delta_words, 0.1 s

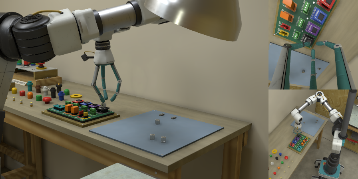R -104 352 1399, 7 100 7, 71 -10 70, 27, tips 0 -19 200, 17 10 199, -18 10 200. Base. Camera 418, 0 22 98, 100 -2 0

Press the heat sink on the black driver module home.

R right 1 away 1 tipaway 0 close 1t500501500i500500500m500500500 B500500500
